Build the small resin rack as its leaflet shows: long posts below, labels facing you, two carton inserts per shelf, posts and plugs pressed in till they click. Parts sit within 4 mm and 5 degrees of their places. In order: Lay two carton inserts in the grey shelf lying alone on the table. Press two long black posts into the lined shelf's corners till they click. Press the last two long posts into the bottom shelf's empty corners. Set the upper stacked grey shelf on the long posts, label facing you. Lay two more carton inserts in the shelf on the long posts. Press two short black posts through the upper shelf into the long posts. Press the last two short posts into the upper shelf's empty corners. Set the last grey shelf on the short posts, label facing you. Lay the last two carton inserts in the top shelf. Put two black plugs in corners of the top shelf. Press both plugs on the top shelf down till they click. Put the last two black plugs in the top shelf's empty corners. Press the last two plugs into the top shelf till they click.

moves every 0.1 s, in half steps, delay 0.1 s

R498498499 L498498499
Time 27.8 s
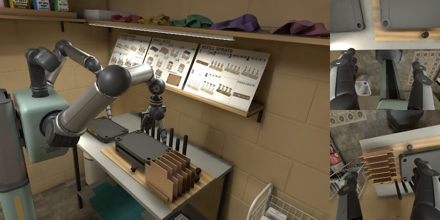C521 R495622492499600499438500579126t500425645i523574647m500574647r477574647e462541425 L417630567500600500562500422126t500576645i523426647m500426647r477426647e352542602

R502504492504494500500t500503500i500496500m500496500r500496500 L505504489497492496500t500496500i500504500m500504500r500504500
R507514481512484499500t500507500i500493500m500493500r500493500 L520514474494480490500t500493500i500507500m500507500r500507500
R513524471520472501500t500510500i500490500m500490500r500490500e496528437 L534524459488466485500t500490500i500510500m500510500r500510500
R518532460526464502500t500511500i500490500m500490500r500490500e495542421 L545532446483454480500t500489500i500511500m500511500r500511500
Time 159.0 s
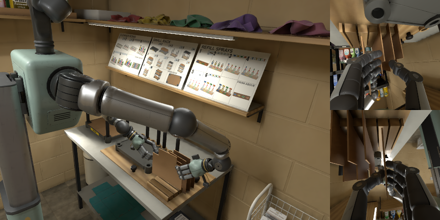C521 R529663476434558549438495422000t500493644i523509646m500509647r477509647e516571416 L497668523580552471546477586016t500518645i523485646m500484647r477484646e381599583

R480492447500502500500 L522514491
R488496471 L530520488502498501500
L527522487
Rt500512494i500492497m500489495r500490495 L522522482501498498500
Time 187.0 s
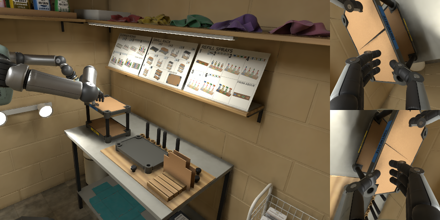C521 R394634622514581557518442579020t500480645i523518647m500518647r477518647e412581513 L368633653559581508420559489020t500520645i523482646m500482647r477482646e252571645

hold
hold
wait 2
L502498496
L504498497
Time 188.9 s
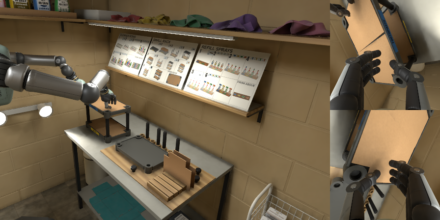C521 R415639623513581557518442579020t500480645i523518647m500518647r477518647e414580508 L369633651559581508420559489020t500520645i523482646m500482647r477482646e252571645

R499490497
R496472496
R474466494
R449474490
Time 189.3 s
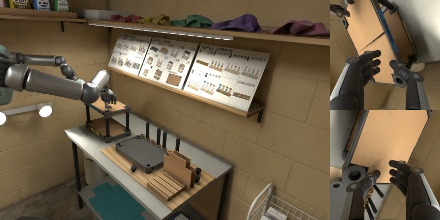C521 R415637624514581557518441579020t500480645i523518647m500518647r477518647e414580508 L369633652558581508420559489020t500520645i523482646m500482647r477482646e252571645

R428484491
R419496493
R429500493
R445500494
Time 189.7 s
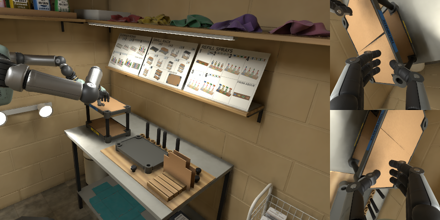C521 R401634622514581557518441579020t500480645i523518647m500518647r477518647e413581510 L369633651559581508420559489020t500520645i523482646m500482647r477482646e252571645

R470500496
hold
hold
hold
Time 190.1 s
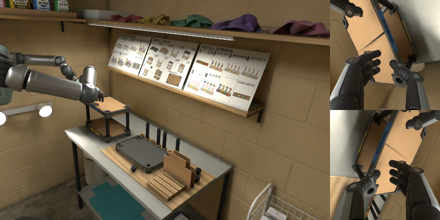C521 R393634622514581557518441579020t500480645i523518647m500518647r477518647e411582512 L369633652559581508420559489020t500520645i523482646m500482647r477482646e252571645

hold
hold
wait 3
R490508493e501500498
R481518488
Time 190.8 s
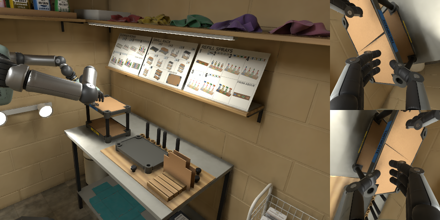C521 R393634622514581557518441579020t500480645i523518647m500518647r477518647e411582512 L369633652559581508420559489020t500520645i523482646m500482647r477482646e252571645

R487524491
R497524496
R505516503
R508506506
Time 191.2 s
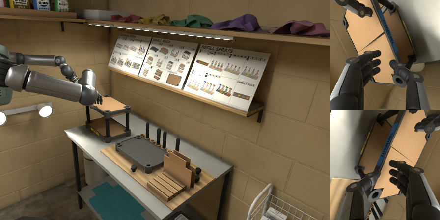C521 R391639621514581557518442579020t500480645i523518647m500518647r477518647e411584511 L369633652559581508420559489020t500520645i523482646m500482647r477482646e252571645

R509500505
R509498505
R508496506
R507496504
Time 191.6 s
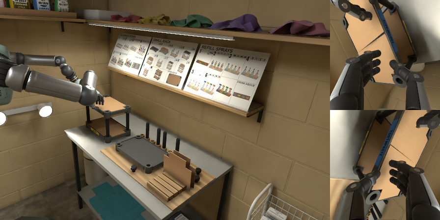C521 R393640623513581557518442579020t500480645i523518647m500518647r477518647e411584512 L369633652559581508420559489020t500520645i523482646m500482647r477482646e252571645

R499490497
R492484489
R495472488
R503466490
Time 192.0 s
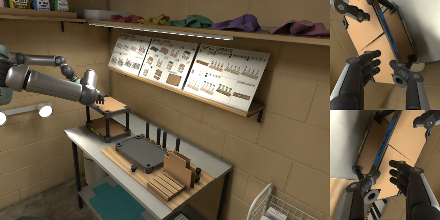C521 R393639623513581557518441579020t500480645i523518647m500518647r477518647e411584512 L369633652559581508420559489020t500520645i523482646m500482647r477482646e252571645

R503476495
R500492496
hold
hold
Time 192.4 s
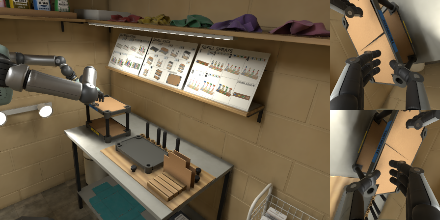C521 R393634622514581557518441579020t500480645i523518647m500518647r477518647e411582512 L369633652559581508420559489020t500520645i523482646m500482647r477482646e252571645

R520498505
R544498515
R563498525
R576498532
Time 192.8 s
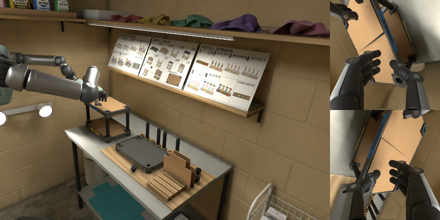C521 R400634625514581557518442579020t500480645i523518647m500518647r477518647e412581512 L369633651559581508420559489020t500520645i523482646m500482647r477482646e252571645

R580496532e499476520
R582496532e495476522
R580496532e490478529
R577500530e486476538
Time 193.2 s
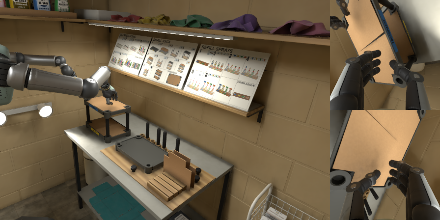C521 R418634633513581557518442579020t500480645i523518647m500518647r477518647e411577516 L369633652559581508420559489020t500520645i523482646m500482647r477482646e252571645

R570506526
R553514520 L499498497
R529518510
R505518498
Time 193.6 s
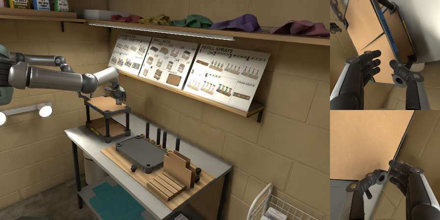C521 R432637639513581557518442579020t500480645i523518647m500518647r477518647e408573523 L369633652559581508420559489020t500520645i523482646m500482647r477482646e252571645

R496516494
R497510492
R498490495
R496472496
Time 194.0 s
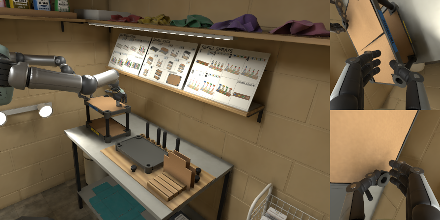C521 R431640638514581557518442579020t500480645i523518647m500518647r477518647e407575524 L369633651559581508420559489020t500520645i523482646m500482647r477482646e252571645

R477466488
R455474477
R438486468
R424494464
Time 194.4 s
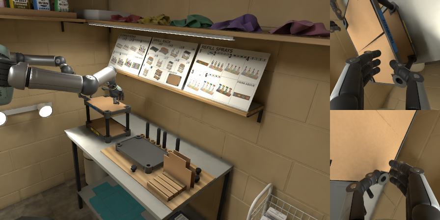C521 R425634636514581557518441579020t500480645i523518647m500518647r477518647e410574520 L369633652559581508420559489020t500520645i523482646m500482647r477482646e252571645

R419500461e508518475
R419500461e505514480
R419500461e501518485
R420500464e498518490
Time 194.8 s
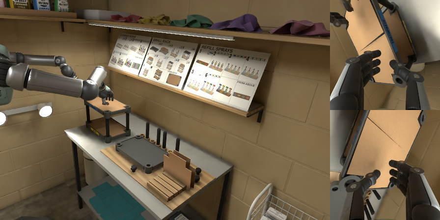C521 R407634628514581557518441579020t500480645i523518647m500518647r477518647e412578514 L369633651559581508420559489020t500520645i523482646m500482647r477482646e252571645

R432500470e497512496
R448500474
R472498484
R490498493
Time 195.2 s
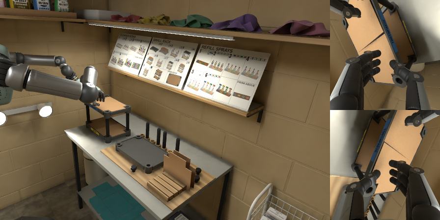C521 R394634622514581557518441579020t500480645i523518647m500518647r477518647e412581512 L369633652559581508420559489020t500520645i523482646m500482647r477482646e252571645

hold
hold
R479502510
R459506524
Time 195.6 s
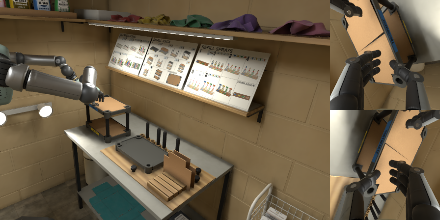C521 R393634622514581557518441579020t500480645i523518647m500518647r477518647e412582512 L369633652558581508420559489020t500520645i523482646m500482647r477482646e252571645

R452514529
R461520528
R479524519
R501518507
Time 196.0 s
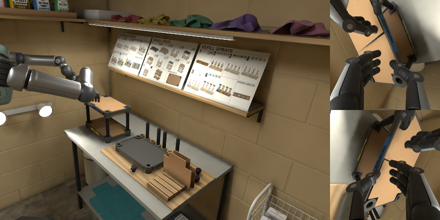C521 R384638629514581557518442579020t500480645i523518647m500518647r477518647e406584520 L369633652559581508420559489020t500520645i523482646m500482647r477482646e252571645

R510510503
R512502504
R510498507
R510494507
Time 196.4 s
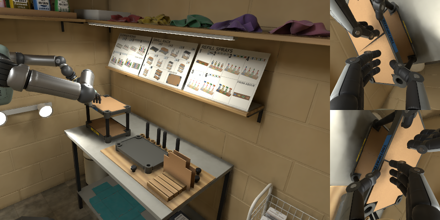C521 R386640631513581557518442579020t500480645i523518647m500518647r477518647e405585520 L369633651558581508420559489020t500520645i523482646m500482647r477482646e252571645

R501488498
R493482487
R500474478
R516470472
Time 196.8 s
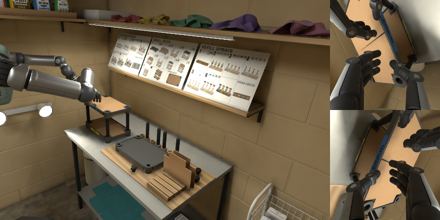C521 R386638631513581557518441579020t500480645i523518647m500518647r477518647e406584521 L369633652559581508420559489020t500520645i523482646m500482647r477482646e252571645

R533478461e524488470
R540490453e529492456
R528496467
R509498487
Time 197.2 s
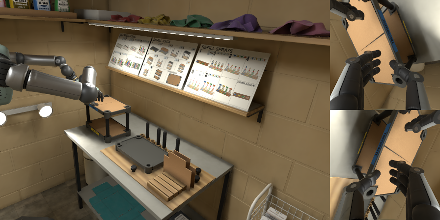C521 R393634623514581557518441579020t500480645i523518647m500518647r477518647e411582513 L369633652559581508420559489020t500520645i523482646m500482647r477482646e252571645

hold
hold
hold
hold
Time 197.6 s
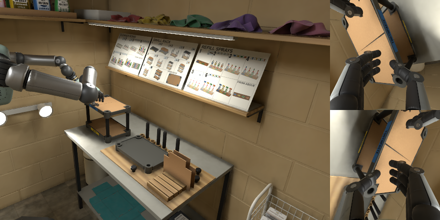C521 R393634622514581557518441579020t500480645i523518647m500518647r477518647e411582512 L369633652559581508420559489020t500520645i523482646m500482647r477482646e252571645

R511482492508508506500 L507484495496488494500
R522470488516518513500 L513472491491474487500
R531472482521526517500 L519476489487462482500e496508498
R533482483522528518500 L519488489485460481500e499514497
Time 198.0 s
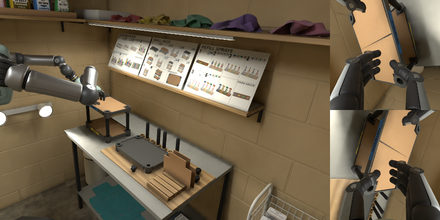C521 R396630621514577562529437572020t500480645i523518647m500518647r477518647e413583508 L371630651562577512427563476020t500520645i523482646m500482647r477482646e251571645

R522492488516518513500 L513494493490476488500
L504498496496492496500
hold
R497498501500500500500
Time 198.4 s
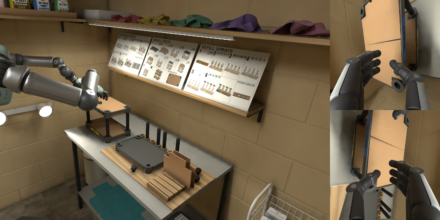C521 R401629620516573567541434563020t500480645i523518647m500518647r477518647e414586501 L373629650566574517436566461020t500520645i523482646m500482647r477482646e251573644

L496498498
hold
hold
R500498496
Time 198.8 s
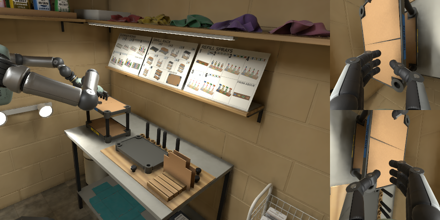C521 R400629620516573567541434563020t500480645i523518647m500518647r477518647e414586501 L373629650566574517436566461020t500520645i523482646m500482647r477482646e251573644

hold
hold
hold
L497498496 B501498500
B504490499
